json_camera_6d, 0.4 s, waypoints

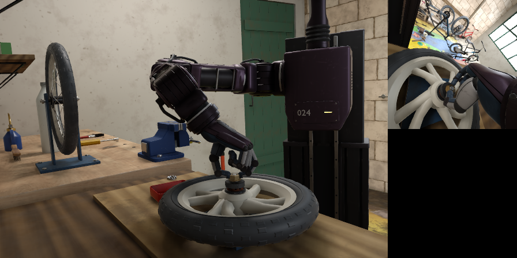R 78 94 585, 6 99 13, 99 -5 -9, 7, tips 15 25 91, 16 51 92, 6 38 53, -8 36 47, -18 35 43. Base. Camera 278, -6 -99 -12
{"arm": {"position": [0.078, 0.094, 0.585], "rotation": [0.084, -0.133, 0.988, 0.995, -0.049, -0.091], "gripper": 0.007, "thumb": [0.015, 0.025, 0.091], "index": [0.016, 0.051, 0.092], "middle": [0.006, 0.038, 0.053], "ring": [-0.008, 0.036, 0.047], "little": [-0.018, 0.035, 0.043]}, "base": [0.000, 0.000, 0.000]}

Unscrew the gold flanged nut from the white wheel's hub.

{"arm": {"position": [0.075, 0.095, 0.585], "rotation": [0.753, -0.127, 0.645, 0.655, 0.058, -0.753], "gripper": 0.017, "thumb": [0.014, 0.018, 0.091], "index": [0.015, 0.060, 0.092], "middle": [0.006, 0.037, 0.059], "ring": [-0.008, 0.033, 0.050], "little": [-0.017, 0.033, 0.045]}, "base": [0.000, 0.000, 0.000]}
